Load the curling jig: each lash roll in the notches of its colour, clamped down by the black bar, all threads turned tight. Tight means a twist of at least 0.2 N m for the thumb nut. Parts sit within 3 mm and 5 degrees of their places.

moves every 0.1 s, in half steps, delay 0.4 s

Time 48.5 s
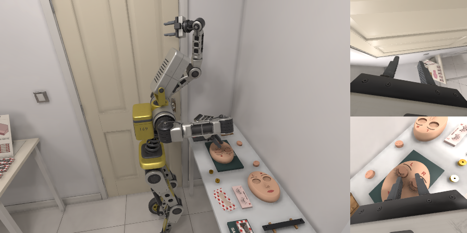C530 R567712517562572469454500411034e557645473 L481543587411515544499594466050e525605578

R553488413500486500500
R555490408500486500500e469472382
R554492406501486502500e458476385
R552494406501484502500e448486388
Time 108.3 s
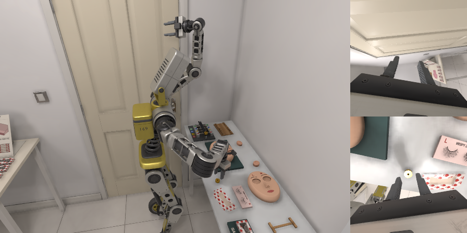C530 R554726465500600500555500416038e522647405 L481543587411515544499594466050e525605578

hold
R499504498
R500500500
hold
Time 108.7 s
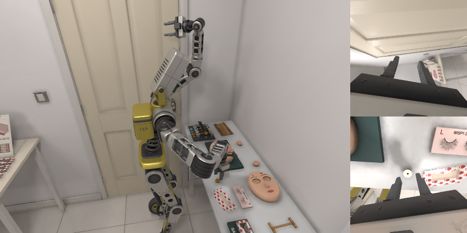C530 R553728464500600500543500410038e521647405 L481543587411515544499594466050e525605578

hold
R500510500
R500520500
R500530500
R500534500
R500532500
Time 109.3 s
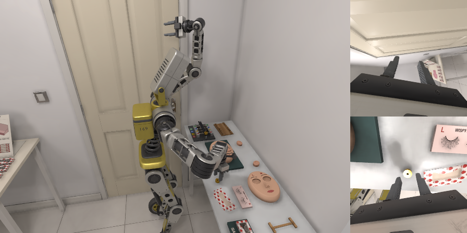C530 R553729464500600500542500409038e521648405 L481543587411515544499594466050e525605578

R499524498
R498512501
R500504500
hold
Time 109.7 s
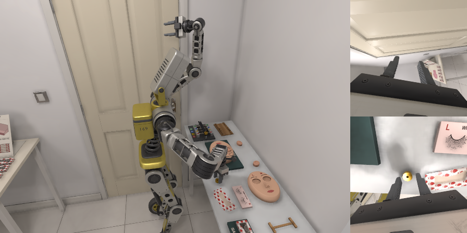C530 R553735464500600500542500409038e523649406 L481543587411515544499594466050e525605578

hold
R500500500500500500492
hold
R500500500500500500492
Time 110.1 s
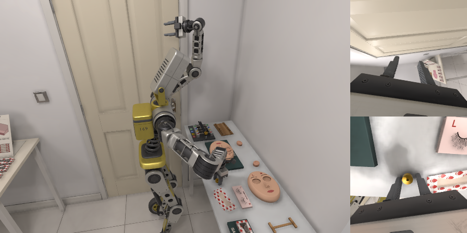C530 R553738464500600500542500409038e524650407 L481543587411515544499594466050e525605578

hold
R500500500500500500492
hold
R500492500
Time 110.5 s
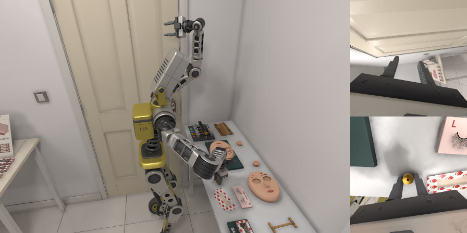C530 R553738464500600500542500409026e524650407 L481543587411515544499594466050e525605578

R500480500
R500460500e491484495
R500440500
R500428500
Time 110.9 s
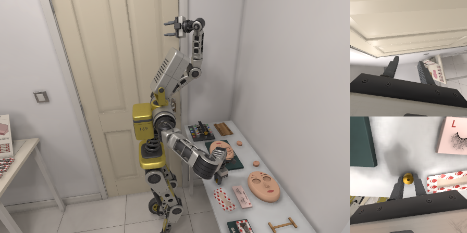C530 R553738464500600500542500409026e524650407 L481543587411515544499594466050e525605578

R498424501
R500432500
R500450500
R500472500
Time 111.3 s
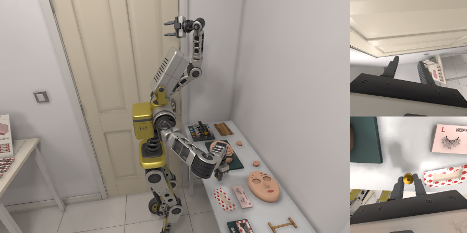C530 R553726464500600500542500409026e520647404 L481543587411515544499594466050e526605578

hold
hold
hold
B498500504
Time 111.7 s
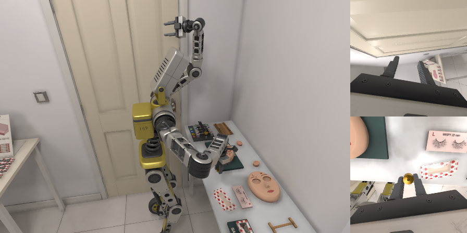C530 R553715464500600500542500409026e518645403 L481543587411515544499594466050e526605578

B490500515
B480499531
R497496503 L492500501 B470499546
B463498558
R501498502 B457498566
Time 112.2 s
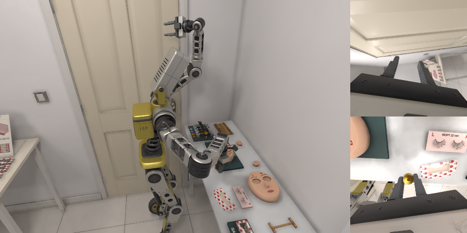C530 R553715464500600500542500409026e518645403 L481543587411514544499594466050e526605578

B455497571
R500500500 B455497570
B459497565
B464498556
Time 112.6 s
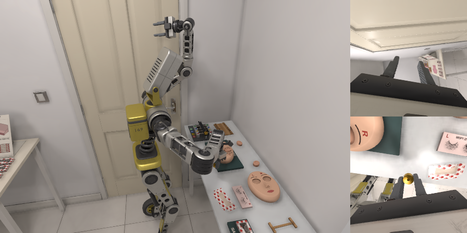C530 R547715476500600500555500417026e522645411 L457543587406515530504594467050e499605585

B472499545
B482499530
R501500497 B492500514
B499500507
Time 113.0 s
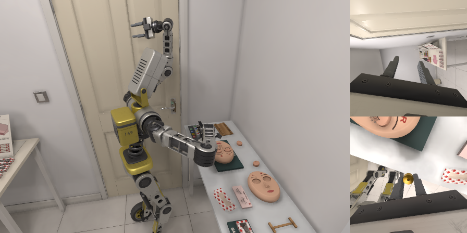C530 R536714489500600500571500429026e525645421 L426543580402515510511594468050e469605586

B501500514
L501500502 B501500528
B500500541
R499500503 B500500552
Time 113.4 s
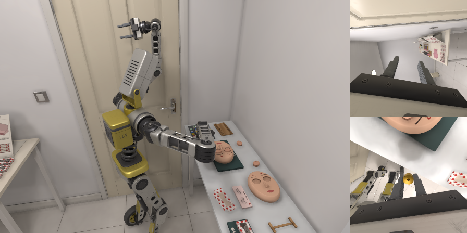C530 R532714494500600500576500435026e526645423 L415543575401515503513594469050e460605586

B500500561
B500500569
L498500501 B499500574
L497500499 B499500577
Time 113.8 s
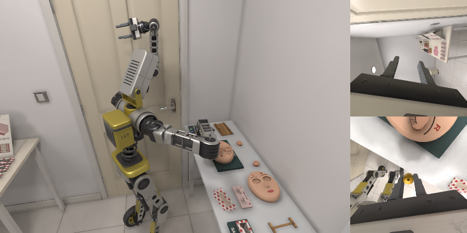C530 R533715501500600500581500441026e532645431 L411543575401515496515594470050e455605588

B500500578
B500500577
R501500502 B500500574
B500500569
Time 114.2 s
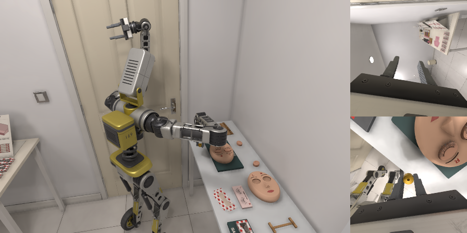C530 R532715526500600500592500460026e548645461 L396543570405514474521594474050e433605593

B500500562
B500500553
B500500543
R501500497 B500500531
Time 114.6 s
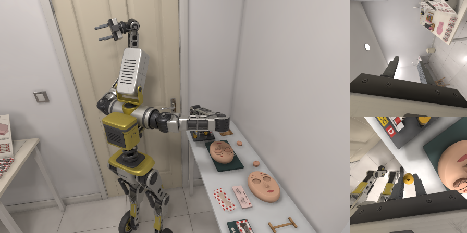C530 R526715547500600500598500480026e554645482 L384543563412515455526594479050e418605593

B500500518
L503500501
hold
hold
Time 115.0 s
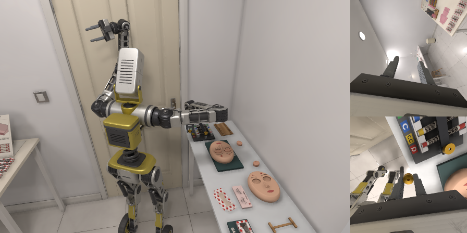C530 R518715563500600500600500496026e556645504 L376543555420515441529594484050e405605591

hold
hold
R504494509500494500500
R511490519500488500500
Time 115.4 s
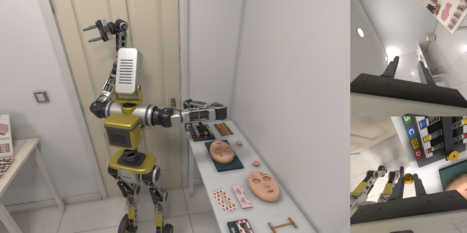C530 R516715565500600500600500499026e557645508 L374543554422515439530594485050e402605590

R519488533500478500500
R524490544500470500500
R530492552500464500500
R532496556500462500500
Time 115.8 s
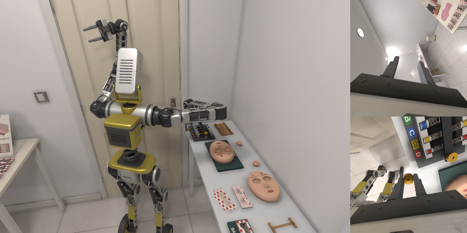C530 R517714567500600500600500503026e556644508 L374543554422515439530594485050e402605590

R532498558502462499500
R532498558502462499500
R532500558500462500500
R532500558500462500500e488492542
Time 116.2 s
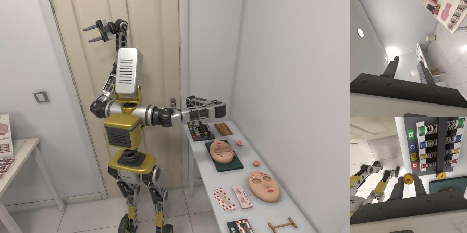C530 R523712578500600500596500528026e556643515 L374543554422515439530594485050e402605590

R530502557500462500500
R532504558502462499500
R532506556502460499500
R532508556502462499500
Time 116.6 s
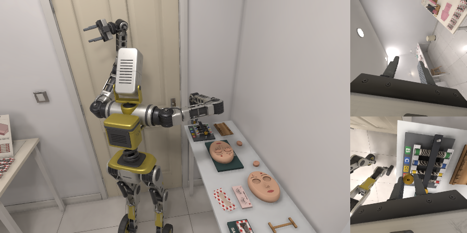C530 R530712590500600499585501553026e554642524 L374543554422515439530594485050e402605590

R529508555500464500500
R529512551500466500500
R524514544502470499500
R520516535502476499500
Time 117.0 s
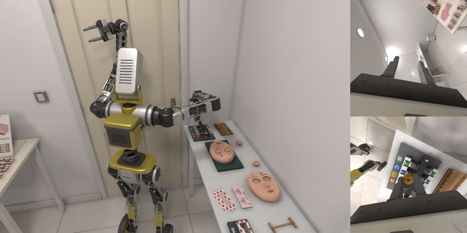C530 R537713602500600500566500575026e551643533 L374543554422515439530594485050e402605590

R512516523499484498500
R508516514499490498500
R503512507
hold
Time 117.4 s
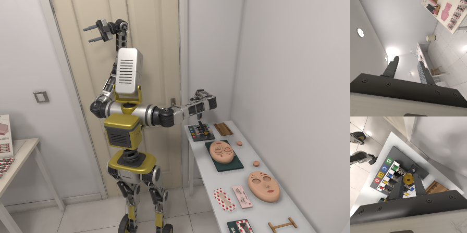C530 R542716612500600500549500587026e546645541 L374543554422515439530594485050e402605590

hold
hold
hold
R500512500
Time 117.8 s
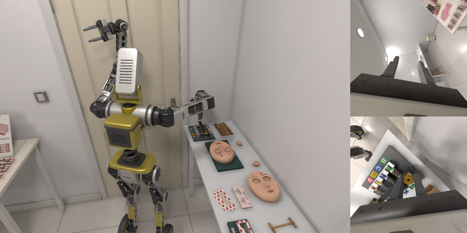C530 R543719614500600500545500590026e545647544 L374543554422515439530594485050e402605590

R501526502
R501532502
R500526500500506500500
R499514498501542502500
R499506498500582500500e500494500
R497500499500602500500
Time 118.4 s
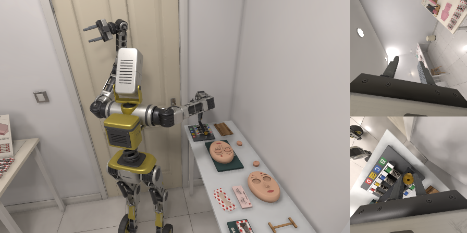C530 R543722614500600500545500589026e545649545 L374543554422515439530594485050e402605590

R497500499500606500500
R497500499500608500500
R497500499500608500500
R497500499500606500500
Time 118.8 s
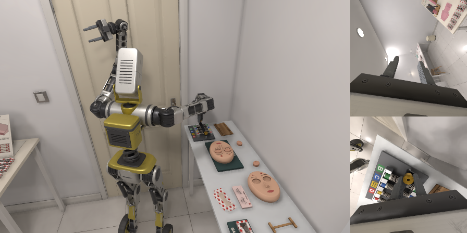C530 R543725614500600500576500565026e544649545 L374543553422515439530594485050e402605590

R497500499500606500500e497492503
R496500502500608500500
R496500502500608500500
R496500502500606500500
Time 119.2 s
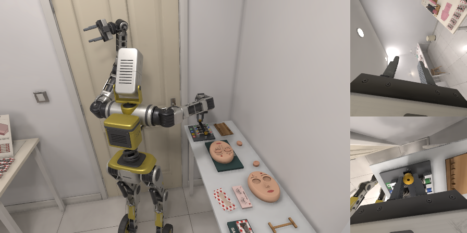C530 R543725613500600500600500502026e544649545 L374543554422515439530594485050e402605590

R496500502500606500500
R497500503500606500500
R499500503500606500500e496494506
R499500503500606500500
